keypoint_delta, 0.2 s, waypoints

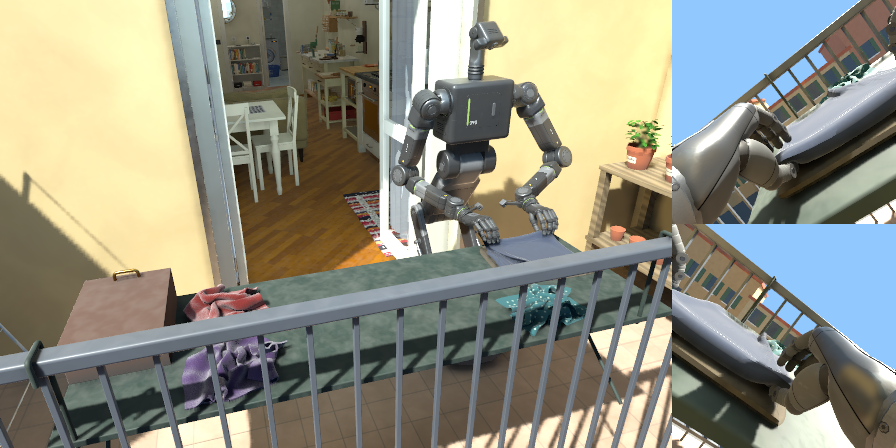R 546 826 1581, 30 70 -65, 30 -71 -64, 29, tips 15 25 124, 21 69 125, 4 69 125, -12 66 121, -28 68 109. L 755 826 1631, 7 71 -70, -7 71 70, 28, tips 15 -25 124, 21 -68 125, 4 -67 125, -13 -65 122, -27 -72 110. Base. Camera 1623, -2 42 91, 100 4 0

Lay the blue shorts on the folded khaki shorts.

R499498501500502504503496499t500498500i500501500m500501500r500505500l500504500 L500498501499503504500496497t499502500i499498500m500497500r501496499l500499500 B500500500
